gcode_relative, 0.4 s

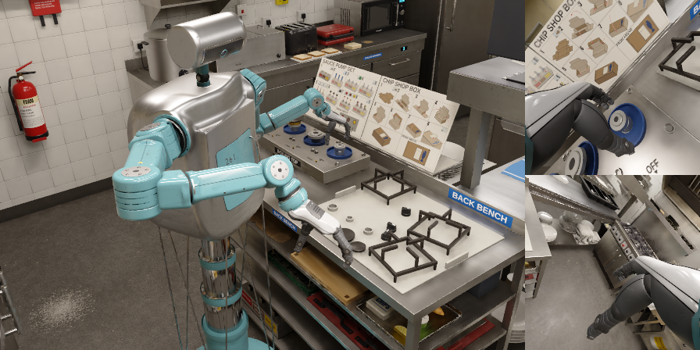R 491 -283 319, 0 0 -100, 100 0 0, 96, tips 15 -12 123, 21 106 124, 4 106 125. L 186 672 149, -1 1 -100, -58 -81 0, 82, tips 15 1 124, 21 -96 125, 4 -95 125. Base. Camera 817 -1127 1006, -43 77 -47, 89 46 -5

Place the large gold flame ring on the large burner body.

T2 G91 G1 X52.1 Y-74.8 Z-14.5 A-0.2 B-0.2 C-14.0 S81.3
